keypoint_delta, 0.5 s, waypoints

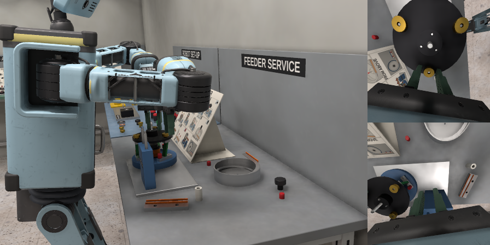R -69 312 1144, -1 100 0, 41 1 -91, 23. L -141 348 1341, 0 100 0, -97 0 25, 34. Base. Camera 494, -2 24 97, 100 6 0

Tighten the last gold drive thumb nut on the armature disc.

R500500500 L500500500539500502460500499
